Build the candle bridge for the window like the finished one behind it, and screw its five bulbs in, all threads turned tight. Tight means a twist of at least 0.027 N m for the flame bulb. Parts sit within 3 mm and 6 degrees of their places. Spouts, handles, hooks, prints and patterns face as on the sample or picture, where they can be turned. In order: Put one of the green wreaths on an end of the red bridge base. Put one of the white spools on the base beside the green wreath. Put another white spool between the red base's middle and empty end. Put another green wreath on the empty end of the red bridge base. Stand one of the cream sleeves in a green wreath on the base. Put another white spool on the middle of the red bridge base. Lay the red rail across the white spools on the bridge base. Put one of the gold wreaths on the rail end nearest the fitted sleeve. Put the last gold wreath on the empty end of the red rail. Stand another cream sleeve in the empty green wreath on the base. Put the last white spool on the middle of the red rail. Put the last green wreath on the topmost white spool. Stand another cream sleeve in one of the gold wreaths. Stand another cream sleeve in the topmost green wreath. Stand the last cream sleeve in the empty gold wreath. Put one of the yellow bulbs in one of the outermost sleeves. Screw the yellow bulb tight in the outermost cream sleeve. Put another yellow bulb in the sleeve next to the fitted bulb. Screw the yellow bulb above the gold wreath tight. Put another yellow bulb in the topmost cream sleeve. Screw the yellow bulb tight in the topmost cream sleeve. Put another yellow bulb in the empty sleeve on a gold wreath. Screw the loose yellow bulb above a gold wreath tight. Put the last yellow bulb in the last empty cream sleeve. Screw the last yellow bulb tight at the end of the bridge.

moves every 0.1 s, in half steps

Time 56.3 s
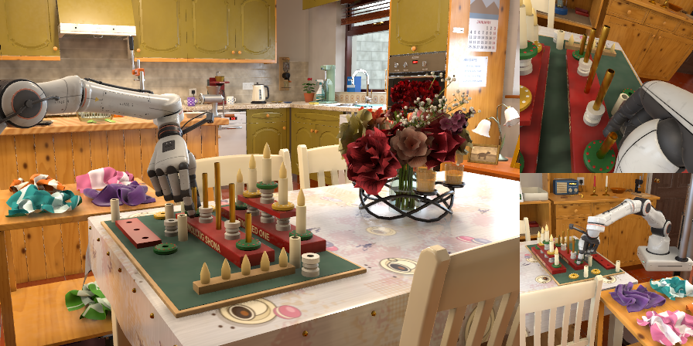C510 R458572556527596499497500400039t522525677i522607678m509562605r486557592l470556583e372506510

R493442496498490506500
R488424492498482509500
R481420489498476512500
R472432487497472516500
R468450486497470516500
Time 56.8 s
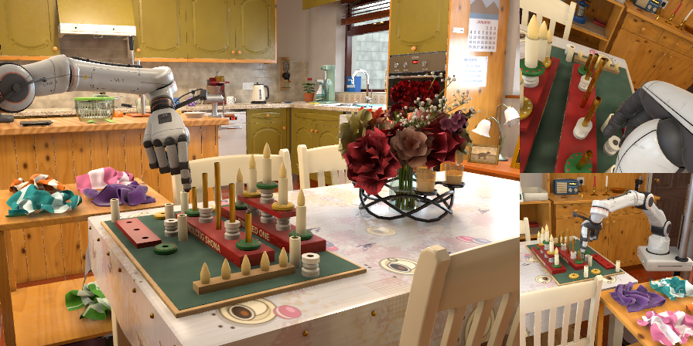C510 R454554554517598501516498401038t521525677i522607678m509562605r486558594l470556584e368496505

R465470486495468515500
R466492487495468515500
R469510487495470515500
R476530488497476513500
R484542491499482510500
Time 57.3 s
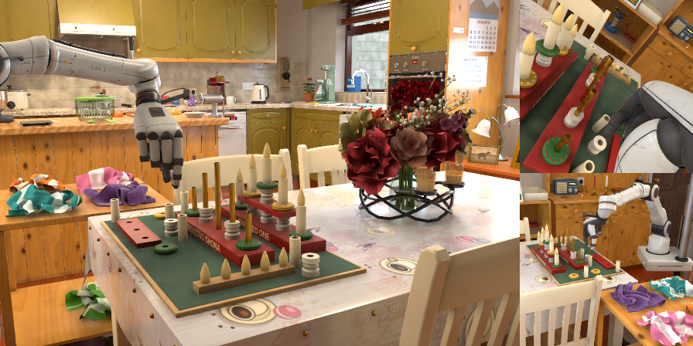C510 R445553552505600501541499409038t521525677i522607678m509562605r486558594l470556584e361485497

R493538496500488506500
R495528496500494503500
R497512497
R500500497500500500500
hold
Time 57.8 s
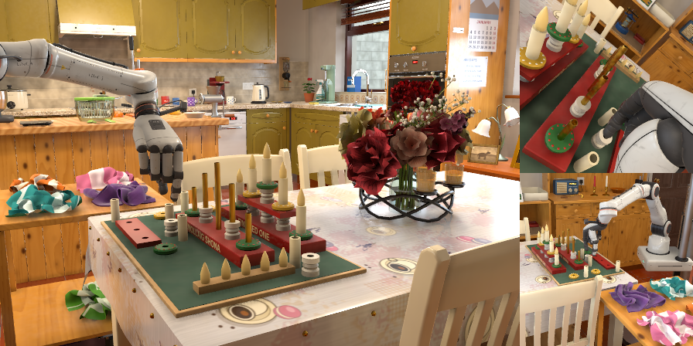C510 R444561551500600500549500413038t521525677i522607678m509562605r486558594l470556584e360484496

hold
R498508499t500504500i500496500
R497520500t500505500i500494500
R497532500t500505500
R498534499t500505500i500494500
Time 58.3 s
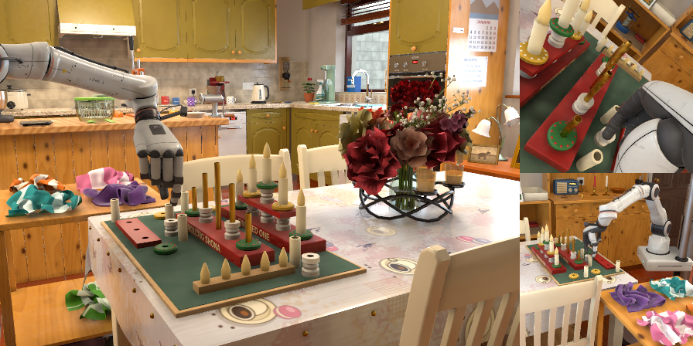C510 R444565551500600500548500413031t522530677i522602678m509562605r486558594l470556584e361485497

R498528499t500504500
R497516497t500500499i500498500
R497506497t500504499i500495499m499500499r500500499l500500499
Rt500501500i499499500m499500501r500499500l500500501
Rt500502500i500497499m499500500l501500500
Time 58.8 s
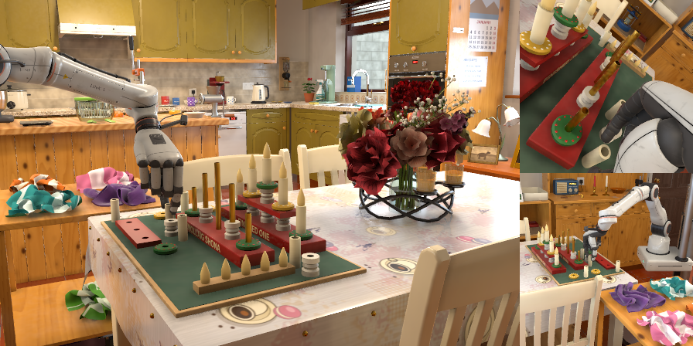C510 R444570551500600500548500413024t522534676i522597678m509562605r486557594l470556584e361486498

Rt500505500i500494499m500500497r500500497l501500498
Rt500501500i500497500m500500501r500501500l501500500
Rt500506501i500494501r500500501l500500501
Rt500510501i500491501
Rt500511500i500493500
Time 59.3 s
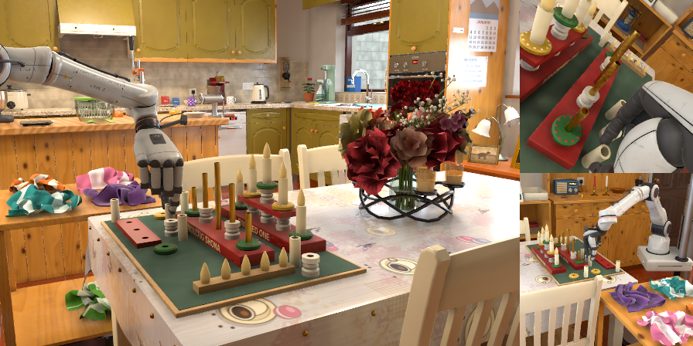C510 R444570551500600500548500413014t522541677i522590679m509562606r486557594l470556585e361486498

Rt500505500i500494500
Ri500498499
Rt500505498i501492497m500500498r500500498l500500499
Rt501512496i502488496m500499495r500500496l501500496
R500496497t501516495i502486496r500500496
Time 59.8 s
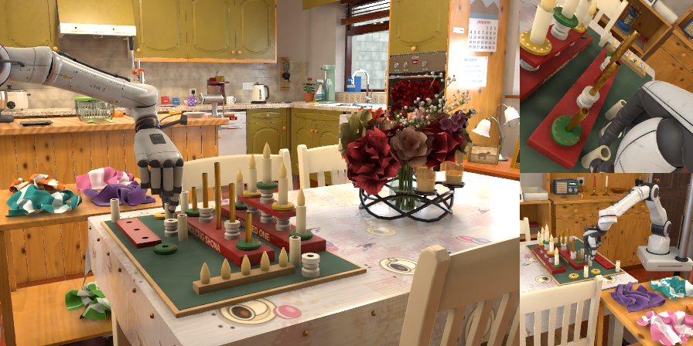C510 R444570551500600500548500413005t522546676i523584678m509562603r486557591l470556582e361486498

R500486497m500500495r500500496l501501496
R501470498500498500500m500500495r500500496l501501496
R507446501500494500500t501514496r500500496
R519428503500492500500i502486495m500500496r500501496l500501497
R530414505500488500500m500500496r500501496l500501497
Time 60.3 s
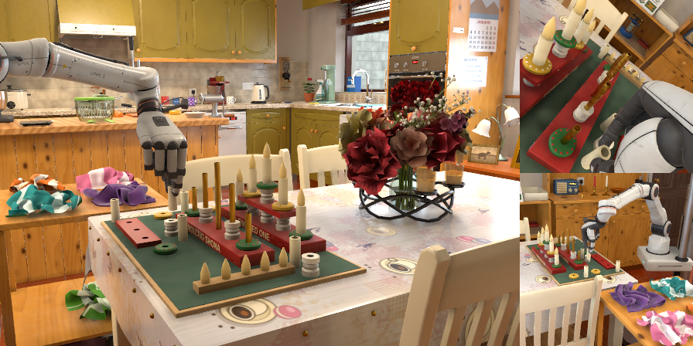C510 R446559552500600500552500414005t522547676i522584678m509562597r486557586l470557577e361485496

R536416507500486500500
R536426507500486500500m500500496r499501496l500501497
R532448506500488500500m500500496l500501497
R521470503501490498500
R513488500501492498500m500501497r500502499l500501499
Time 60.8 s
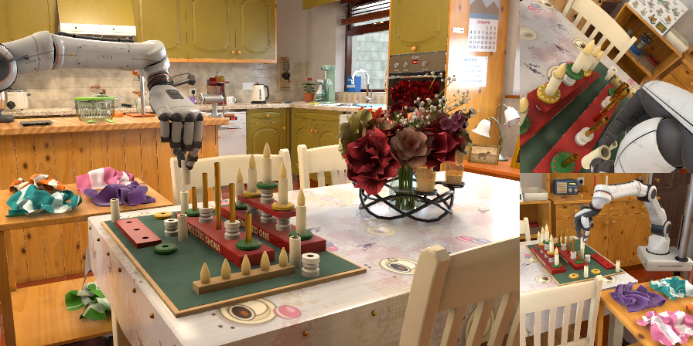C510 R455543553500600500562500422005t522546676i522584678m509562591r486558581l469559573e364488498

hold
R500498500
Rm500501499r499502499
hold
R498498499
R507498504498500499500
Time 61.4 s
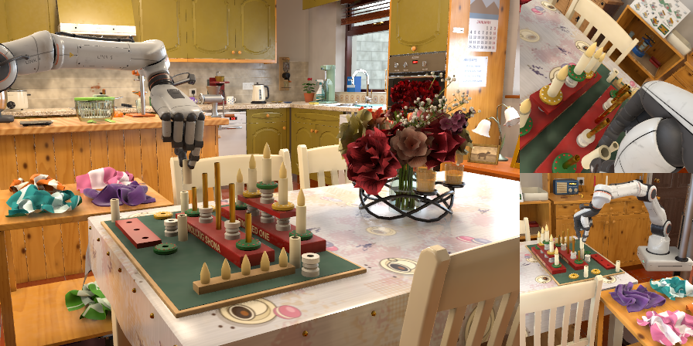C510 R456542554500600500563500422006t522546676i522584678m509564589r485561580l469560573e364488497

R515500510
R515506510497500500500
R510510506
R506512502
R501510498
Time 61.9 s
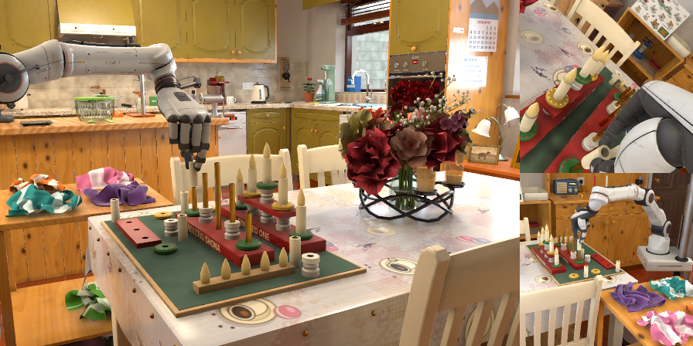C510 R459545556500600498563499422006t522546676i522584678m509564589r485561580l469560573e368493501

R497512497
R497514497
R498524499
R498538499
R497550497
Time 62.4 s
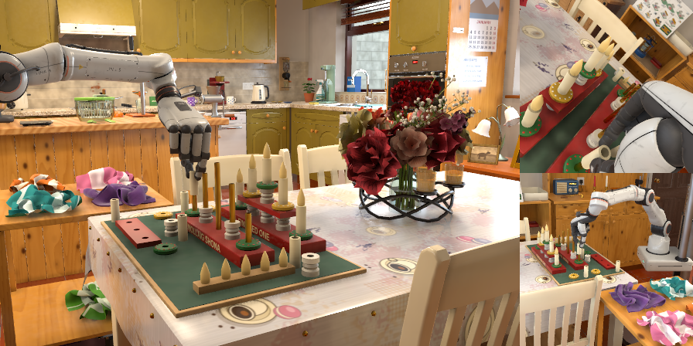C510 R459552556500600498563499422006t522546676i522584678m509564589r485561580l469560573e367492501

R497550497
R498538499
R498522499
R498508496
hold
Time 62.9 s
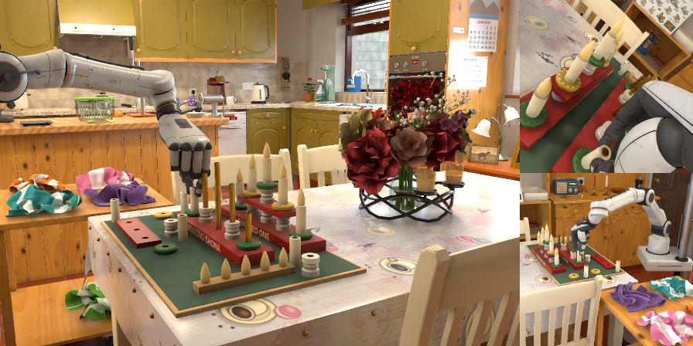C510 R459561556501600499563499422006t522546676i522583678m509564589r485561580l469560573e367492501

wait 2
Rt501507498i501493498
Rt501500500i500499500
Rt500499500i500501500
Rt500499500i500502500
Rt500498500i500502500
Rt500497500i500503500
Rt500492500i499510500m500498506r500499502l501497503
Rt500489500i499513500m500499506r500497509l500498504
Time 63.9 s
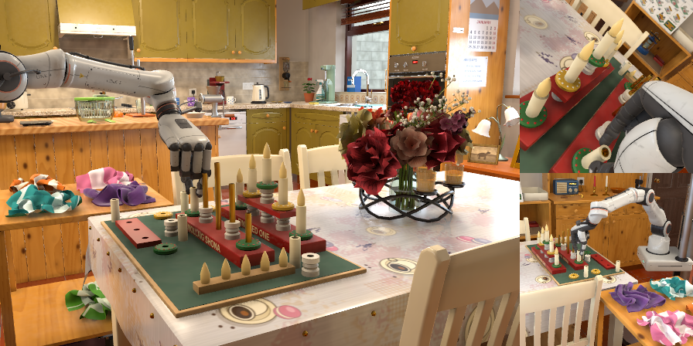C510 R459561556500600499563499422014t522541676i522589678m509563590r485560580l469559573e367492501

Ri499511500m500498511r500499507l501497508
Rm500500506r500499504l500499505
Rm500501506r500500503
Rm500500503r500500503l501500502
R498490499m500500503r500500503l501500502
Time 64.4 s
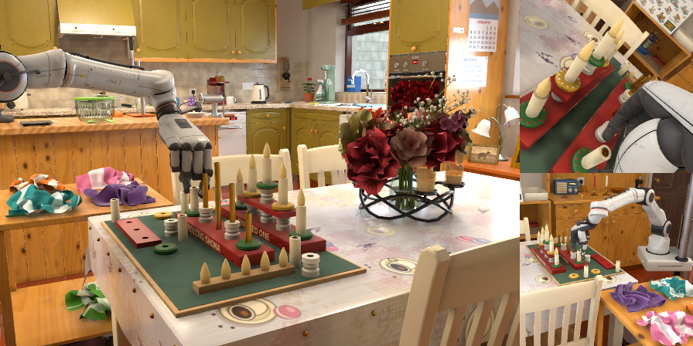C510 R459561556500600499563499422028t522532676i521601678m509563601r486558588l469556580e367492501

R498478499m499500503r500500503l501500502
R497456497500502500500m499500503r500500503l500500503
R495432493500508497500r500499502
R492420488502514494500m500500502r500499502l501500502
R487420478504520493500l501499501
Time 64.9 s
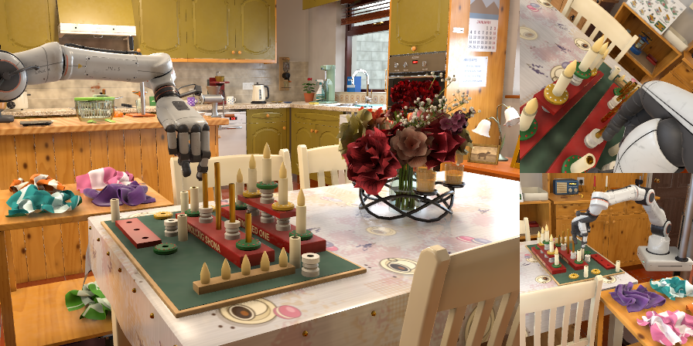C510 R459547555503600499558498419028t522532676i521601678m509562605r486558593l469556584e367492501

R482436469503526490500
R477454462503530487500
R474480457503532487500
R472500453505534488500
R472524453505534488500
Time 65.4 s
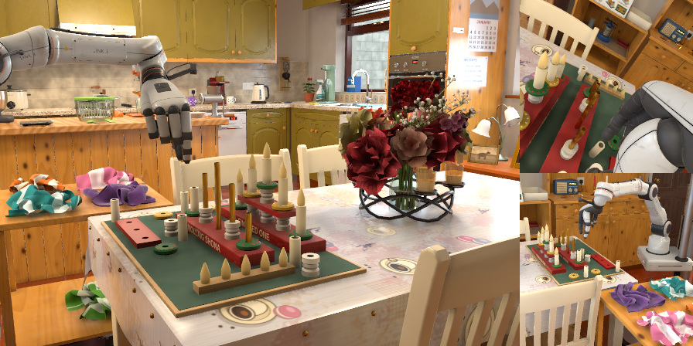C510 R453538546515599502533497406028t522532676i521601678m509562605r486557594l470555585e362484495

R472544453505534488500
R474564457503532490500
R476582461503530490500
R482588469502526491500
R488582480501520493500
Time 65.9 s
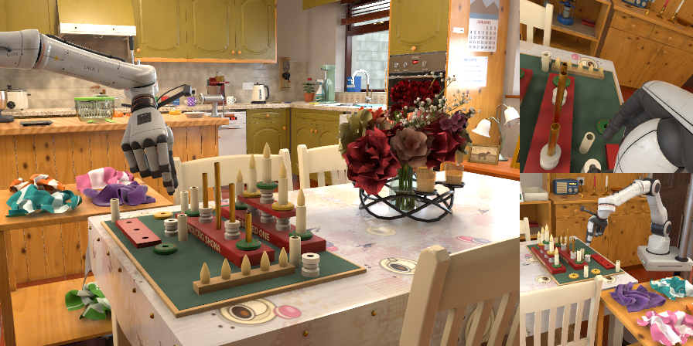C510 R448556535526597501505500400028t522532676i521601678m509562605r486557594l470555585e359480490

R493564489500512497500
R494542495501506498500
R497520497
hold
hold
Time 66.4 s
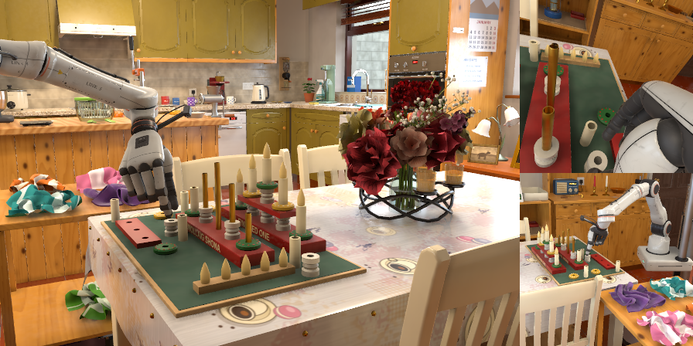C510 R447567534528596500499500400028t522532676i521601678m509562605r486557594l470555585e360481492

hold
hold
R497508497
R496518499500502500500
R497528500
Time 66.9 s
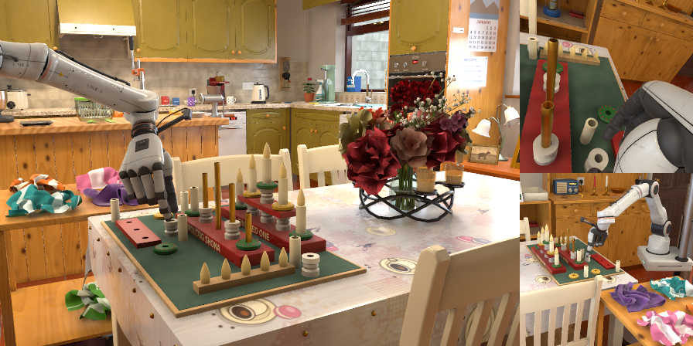C510 R447569534528596499498500400028t522532676i521601678m509562605r486557594l470555585e360482492

R498530499
R498526496
R500516497
R498506499
hold
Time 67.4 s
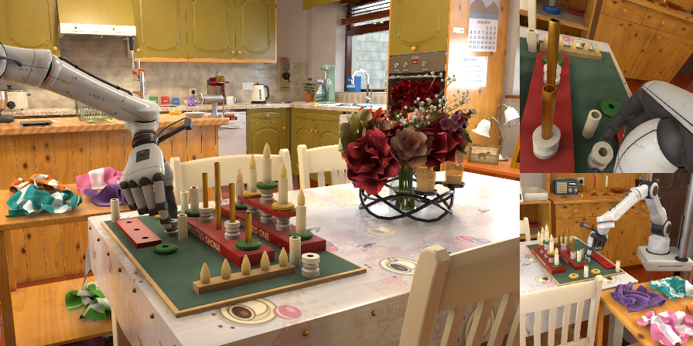C510 R447575534528596499498500400028t522532676i521601678m509562605r486557594l470555585e361483494

hold
Rt500502500i500497500
Rt500508500i500491500
Rt500501500i500499500
Rt500505499i500495499m500500499r500500499l500501498
Rt499500500i500497500m500501500r500500501l500501500
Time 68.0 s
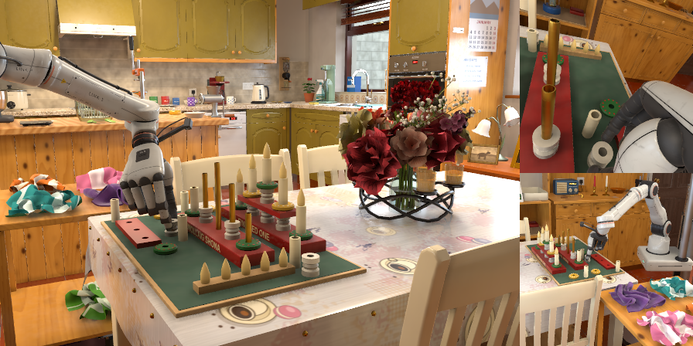C510 R447575534528596499498500400020t522537676i522595678m509562605r486557593l469556584e361483494

Rt500503500m500500501r500500501
Ri500496500m500500501r500500501l501500501
Rt500503501i500496500
Rt500503500
Rt500504500i499500500
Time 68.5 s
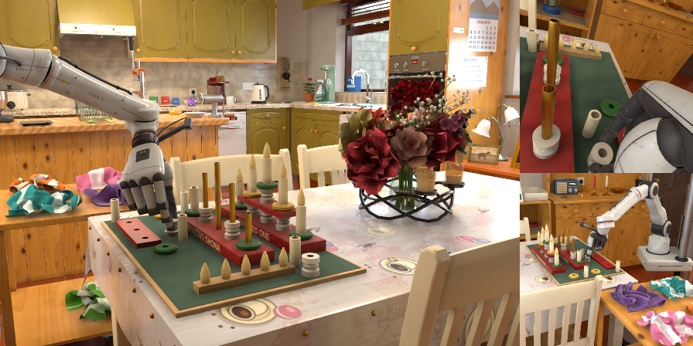C510 R447575534528596499498500400016t522540677i522591679m509562606r486557594l470556585e361483494

Rt500505499i500495499m500500499r500500499l500500499
Rt500509498i501489497m500500495r500500496l500500496
R498496499t501513496i502484495l501500496
R498484499500498500500m500500495r500500496l501501496
R500468497500494500500t502515496i502486496m500500495r500500496l501501496
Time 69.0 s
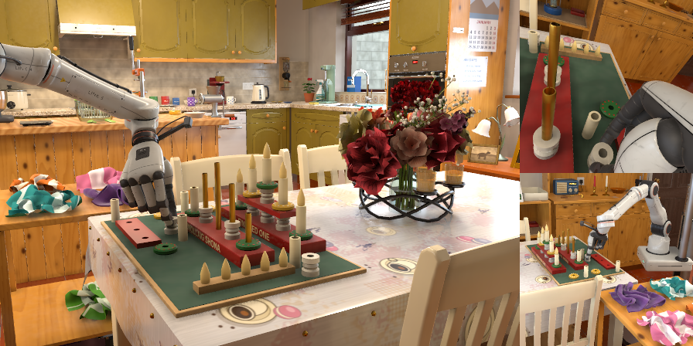C510 R447574535528596499499500400014t521541676i522589677m509562601r486557590l470556581e361483493

R506442492500486500500r500500496
R513418488500478500500m500500496r500501496l500501497
R521406481502472501500i502486496m500500496r500501496l500501497
R531400476500468500500
R536404473500466500500m500500496r500501496l500501497
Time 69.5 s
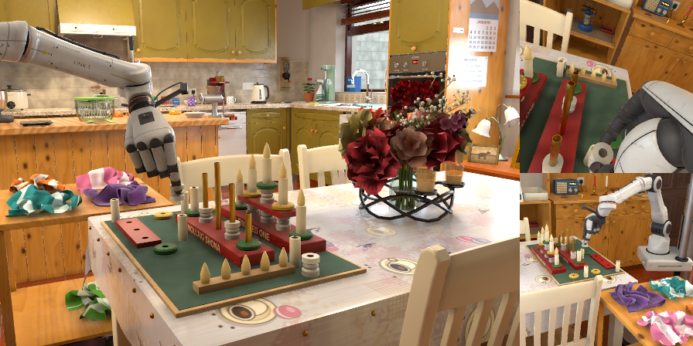C510 R452553531527596506520500402014t521541676i522589678m509562594r486558584l470558576e355475484

R539406473500464500500m500500496l500501497
R540414471501464498500
R542420473501464498500m500501497r499502498
R542428473500464497500
R542434473500464497500
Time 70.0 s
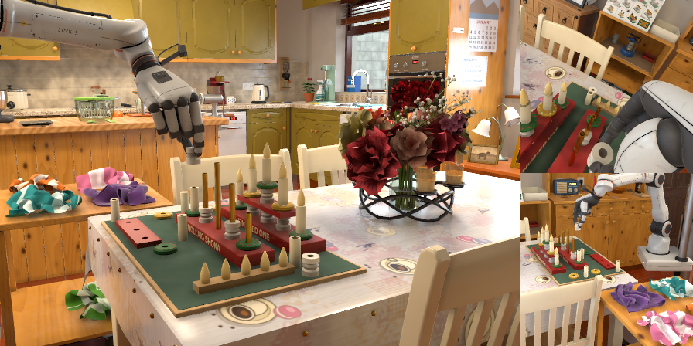C510 R464529524522596515556500417014t521541676i522589678m509563589r486560580l469559573e350469472

R539448473501464498500
R536462476503464497500
R529484478503466497500
R523504483501472498500
R513518488501480498500
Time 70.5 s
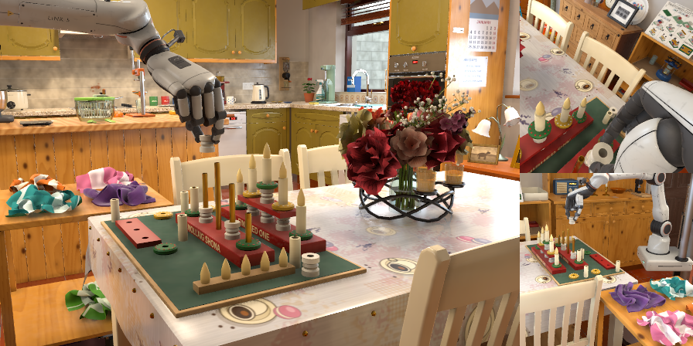C510 R472523519517596521578500437014t521541676i522589678m509563589r486560580l469559573e347467465

R505524494501488498500
R498516499
hold
R497500497
hold
